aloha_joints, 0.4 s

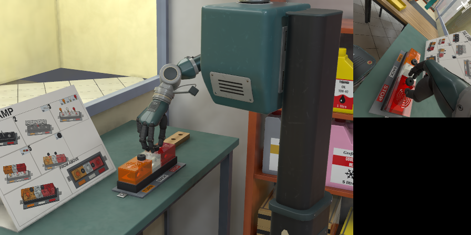R joints 74 52 -102 103 107 -44 -60, 439 -94 89, 0 -1 -100, -9 100 -1, 35, tips 15 21 124, 24 72 126, 6 72 125, -10 40 66, -22 39 59. Torso joints 777. Base. Camera -527 954 636, 61 -73 -30, -77 -64 0
[1.292, 0.910, -1.788, 1.792, 1.871, -0.769, -1.049, 0.37, 0.015, 0.021, 0.124, 0.024, 0.072, 0.126, 0.006, 0.072, 0.125, -0.010, 0.040, 0.066, -0.022, 0.039, 0.059, 0.777, 0.000, 0.000, 0.000]

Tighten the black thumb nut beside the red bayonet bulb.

[1.307, 0.667, -1.754, 1.515, 2.033, -1.318, -1.821, 0.36, 0.015, 0.021, 0.124, 0.024, 0.071, 0.126, 0.006, 0.072, 0.125, -0.010, 0.040, 0.066, -0.021, 0.039, 0.060, 0.777, 0.000, 0.000, 0.000]
